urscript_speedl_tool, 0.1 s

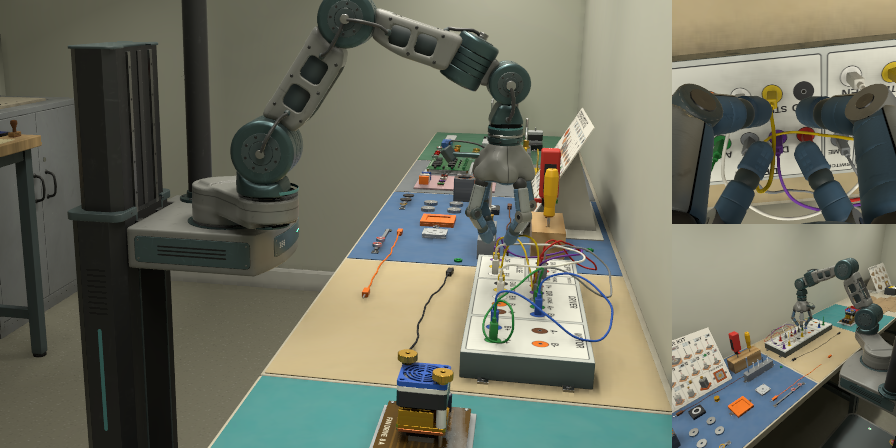R 291 380 1455, 1 100 3, 89 -2 46, 32, tips 0 -26 157, 26 0 157, 0 25 157, -26 0 157. Base. Camera 525, 0 24 97, 100 -1 0

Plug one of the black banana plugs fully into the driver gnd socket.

speedl(in_tool([0.100, 0.012, -0.003, -0.08, 0.19, 0.65]), a=5)
rq_move(204)
set_thumb([0.000, 0.000, 0.000])
set_index([0.000, 0.000, 0.000])
set_middle([0.000, 0.000, 0.000])
set_ring([0.000, 0.000, 0.000])
set_base([0.000, 0.000, 0.00])
